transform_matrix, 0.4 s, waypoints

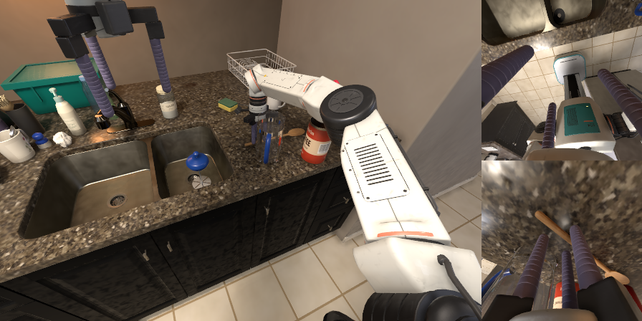R 757 -376 937, -13 0 -99, 99 -4 -13, 42. L 545 14 1302, 0 0 -100, 0 -100 0, 116. Camera 134 -34 1467, 67 -28 -68, -39 -92 0
right matrix: 0.039 0.990 -0.133 0.757 0.999 -0.039 0.004 -0.376 -0.001 -0.133 -0.991 0.937; gripper: 0.042
left matrix: 1.000 0.000 -0.002 0.545 0.000 -1.000 0.002 0.014 -0.002 -0.002 -1.000 1.302; gripper: 0.116

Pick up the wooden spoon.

right matrix: 0.040 0.990 -0.135 0.755 0.999 -0.039 0.005 -0.376 0.000 -0.135 -0.991 0.926; gripper: 0.029
left matrix: 1.000 0.000 -0.001 0.544 0.000 -1.000 0.001 0.015 -0.001 -0.001 -1.000 1.303
